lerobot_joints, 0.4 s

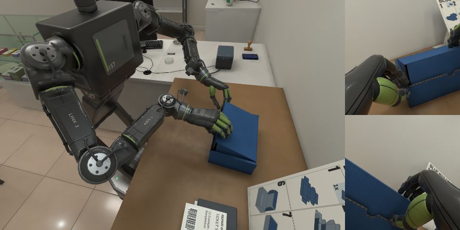R joints 53 26 -86 112 -22 -78 86, 520 -9 111, 63 7 -77, 76 10 64, 44, tips 16 13 125, 21 72 126, 4 72 126, -12 70 122, -27 68 110. L joints 31 58 -63 124 -7 -43 103, 473 149 82, 39 -46 -80, -92 -13 -38, 5, tips 15 -37 124, 21 -57 125, 4 -57 125, -13 -58 122, -28 -59 109. Torso joints 423. Base. Camera 570 -425 609, -36 59 -72, 88 47 -6
{"right_j1.pos": 52.8, "right_j2.pos": 25.7, "right_j3.pos": -86.1, "right_j4.pos": 111.5, "right_j5.pos": -21.8, "right_j6.pos": -77.9, "right_j7.pos": 86.3, "right_grip.pos": 46, "right_thumb_x.pos": 15.7, "right_thumb_y.pos": 12.7, "right_thumb_z.pos": 124.7, "right_index_x.pos": 21.2, "right_index_y.pos": 72.0, "right_index_z.pos": 125.8, "right_middle_x.pos": 3.7, "right_middle_y.pos": 71.8, "right_middle_z.pos": 125.6, "right_ring_x.pos": -12.1, "right_ring_y.pos": 70.2, "right_ring_z.pos": 121.7, "right_little_x.pos": -27.0, "right_little_y.pos": 67.8, "right_little_z.pos": 109.5, "left_j1.pos": 31.1, "left_j2.pos": 58.5, "left_j3.pos": -62.7, "left_j4.pos": 123.6, "left_j5.pos": -7.4, "left_j6.pos": -43.5, "left_j7.pos": 102.6, "left_grip.pos": 5, "left_thumb_x.pos": 15.3, "left_thumb_y.pos": -36.9, "left_thumb_z.pos": 124.2, "left_index_x.pos": 21.5, "left_index_y.pos": -56.9, "left_index_z.pos": 124.9, "left_middle_x.pos": 3.7, "left_middle_y.pos": -57.1, "left_middle_z.pos": 124.9, "left_ring_x.pos": -12.9, "left_ring_y.pos": -57.7, "left_ring_z.pos": 121.7, "left_little_x.pos": -27.5, "left_little_y.pos": -59.2, "left_little_z.pos": 109.4, "t1.pos": 423.1, "forward.pos": 0.0, "left.pos": 0.0, "turn_left.pos": 0.0}

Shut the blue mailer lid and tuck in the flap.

{"right_j1.pos": 54.0, "right_j2.pos": 25.2, "right_j3.pos": -84.5, "right_j4.pos": 112.1, "right_j5.pos": -19.1, "right_j6.pos": -79.0, "right_j7.pos": 84.3, "right_grip.pos": 51, "right_thumb_x.pos": 15.4, "right_thumb_y.pos": 11.8, "right_thumb_z.pos": 124.7, "right_index_x.pos": 21.1, "right_index_y.pos": 74.4, "right_index_z.pos": 125.8, "right_middle_x.pos": 3.7, "right_middle_y.pos": 74.7, "right_middle_z.pos": 125.6, "right_ring_x.pos": -12.1, "right_ring_y.pos": 73.2, "right_ring_z.pos": 121.7, "right_little_x.pos": -27.1, "right_little_y.pos": 70.9, "right_little_z.pos": 109.5, "left_j1.pos": 31.1, "left_j2.pos": 58.4, "left_j3.pos": -62.5, "left_j4.pos": 123.6, "left_j5.pos": -7.3, "left_j6.pos": -43.5, "left_j7.pos": 102.4, "left_grip.pos": 6, "left_thumb_x.pos": 15.5, "left_thumb_y.pos": -36.6, "left_thumb_z.pos": 124.2, "left_index_x.pos": 20.4, "left_index_y.pos": -57.6, "left_index_z.pos": 125.9, "left_middle_x.pos": 3.7, "left_middle_y.pos": -57.3, "left_middle_z.pos": 124.9, "left_ring_x.pos": -12.9, "left_ring_y.pos": -56.9, "left_ring_z.pos": 121.7, "left_little_x.pos": -27.3, "left_little_y.pos": -59.9, "left_little_z.pos": 108.6, "t1.pos": 423.1, "forward.pos": -0.1, "left.pos": 0.0, "turn_left.pos": 0.0}
